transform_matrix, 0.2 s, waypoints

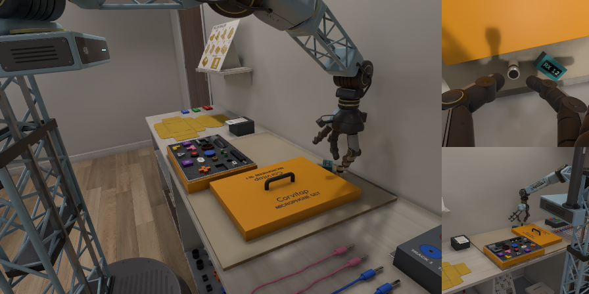R 891 -81 847, -1 3 -100, 9 100 3, 32, tips 0 -28 176, 30 125 157, 0 27 178, -30 124 157. Base. Camera 353 -745 1242, 17 91 -39, 97 -22 -9
matrix: -0.996 0.086 -0.006 0.891 0.086 0.996 0.027 -0.081 0.008 0.027 -1.000 0.847; gripper: 0.032; thumb: 0.000 -0.028 0.176; index: 0.030 0.125 0.157; middle: 0.000 0.027 0.178; ring: -0.030 0.124 0.157
base: 0.000 0.000 0.000

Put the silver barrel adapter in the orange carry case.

matrix: -0.997 0.072 0.004 0.890 0.072 0.997 0.019 -0.080 -0.002 0.019 -1.000 0.846; index: 0.030 0.124 0.157; middle: 0.000 0.026 0.178
base: 0.000 0.000 0.001
